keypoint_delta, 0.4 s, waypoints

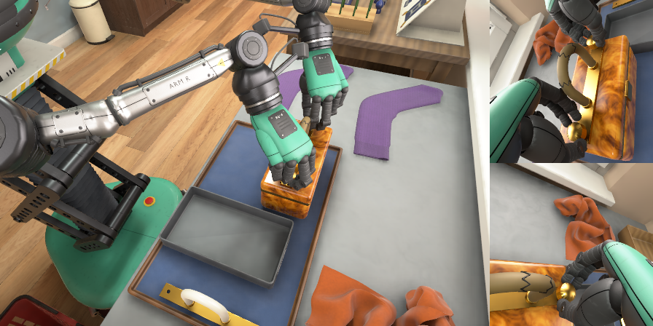R 68 422 318, 1 100 0, 60 0 -80, 19, tips 15 31 124, 23 64 125, 6 65 125, -10 40 65, -21 39 59. L 127 422 460, 1 100 0, -23 0 97, 22, tips 15 -27 124, 24 -64 125, 6 -64 124, -10 -40 66, -22 -39 59. Camera 1270, -2 78 63, 100 3 0

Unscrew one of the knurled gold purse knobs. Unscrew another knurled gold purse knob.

R500500500509499486493499513t502519494i498489497m499491497r500500496l501501496 L500500500504499481497500519t502478494i499509498m499510497r500500495l502499495
